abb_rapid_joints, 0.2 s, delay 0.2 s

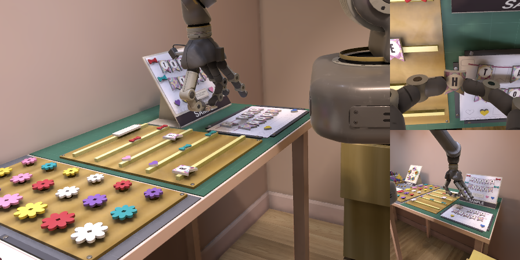R joints -4 35 -47 120 26 46 35, 428 -277 63, -1 -3 -100, -42 -91 3, 21, tips 0 -24 158, 30 120 161, 0 21 160, -30 120 161. Torso joints 716. Camera 151 700 321, 29 -91 -30, -96 -28 -9
MoveAbsJ [-3.7,35.2,-46.8,120.1,25.8,46.3,34.6], vmax, fine, tool0;
g_MoveTo 20.8;
Set_thumb [0.0,-23.6,157.8];
Set_index [30.3,120.4,160.8];
Set_middle [0.0,20.5,160.1];
Set_ring [-30.3,120.2,160.6];
Set_torso [715.9];

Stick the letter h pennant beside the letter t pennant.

MoveAbsJ [10.4,38.2,-43.1,118.0,28.2,44.5,22.7], vmax, fine, tool0;
g_MoveTo 18.2;
Set_thumb [0.0,-22.7,156.9];
Set_index [30.3,119.8,160.5];
Set_middle [0.0,18.9,159.5];
Set_ring [-30.3,121.3,160.0];
